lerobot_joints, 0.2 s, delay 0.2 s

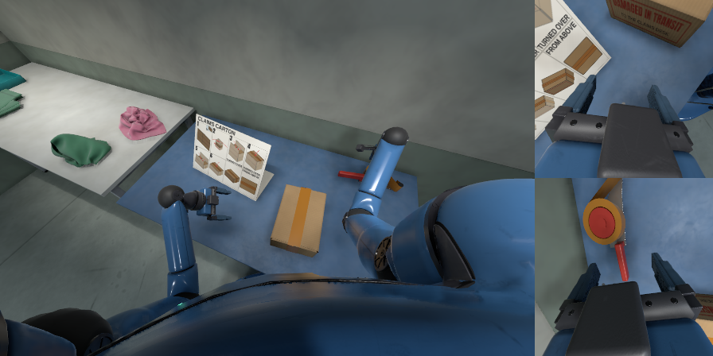R joints 40 27 93 -6 -106 71, 479 -588 165, 11 -24 -96, -90 38 -20, 94. L joints 1 0 118 41 -106 -87, 441 81 145, 11 -63 -77, -96 12 -24, 94. Torso joints 657. Base. Head -12 56. Camera 100 -15 810, 55 -12 -83, -21 -98 0
{"right_j1.pos": 40.5, "right_j2.pos": 27.0, "right_j3.pos": 92.9, "right_j4.pos": -6.4, "right_j5.pos": -105.6, "right_j6.pos": 71.0, "right_grip.pos": 100, "left_j1.pos": 1.1, "left_j2.pos": 0.3, "left_j3.pos": 118.0, "left_j4.pos": 41.4, "left_j5.pos": -106.2, "left_j6.pos": -86.8, "left_grip.pos": 100, "t1.pos": 656.7, "forward.pos": 0.0, "left.pos": 0.0, "turn_left.pos": 0.0, "pan.pos": -12.0, "tilt.pos": 56.1}

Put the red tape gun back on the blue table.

{"done": true}
